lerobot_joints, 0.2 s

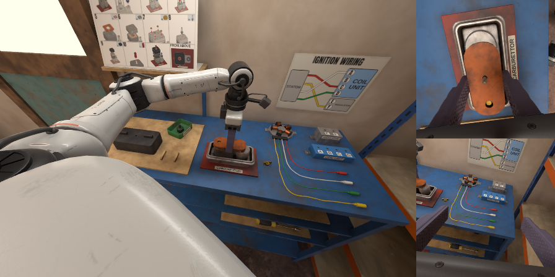R joints 24 65 33 141 -82 88 17, 382 -254 358, 73 47 -50, 57 -82 5, 128. L joints 80 49 -75 96 -96 98 -12, 486 260 95, 0 0 -100, -85 -52 0, 56. Torso joints 369. Base. Head 42 43. Camera 131 55 493, 54 49 -68, 67 -74 0
{"right_j1.pos": 23.7, "right_j2.pos": 65.0, "right_j3.pos": 33.1, "right_j4.pos": 140.6, "right_j5.pos": -82.1, "right_j6.pos": 88.3, "right_j7.pos": 16.7, "right_grip.pos": 100, "left_j1.pos": 80.1, "left_j2.pos": 48.7, "left_j3.pos": -74.7, "left_j4.pos": 96.5, "left_j5.pos": -95.8, "left_j6.pos": 98.4, "left_j7.pos": -12.2, "left_grip.pos": 44, "t1.pos": 368.9, "forward.pos": 0.0, "left.pos": 0.0, "turn_left.pos": 0.0, "pan.pos": 42.0, "tilt.pos": 42.9}

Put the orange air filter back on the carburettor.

{"right_j1.pos": 23.8, "right_j2.pos": 65.1, "right_j3.pos": 33.0, "right_j4.pos": 140.5, "right_j5.pos": -82.1, "right_j6.pos": 88.2, "right_j7.pos": 16.7, "right_grip.pos": 100, "left_j1.pos": 80.1, "left_j2.pos": 48.7, "left_j3.pos": -74.8, "left_j4.pos": 96.4, "left_j5.pos": -95.8, "left_j6.pos": 98.3, "left_j7.pos": -12.3, "left_grip.pos": 55, "t1.pos": 368.8, "forward.pos": 0.0, "left.pos": 0.1, "turn_left.pos": 0.0, "pan.pos": 42.0, "tilt.pos": 42.9}
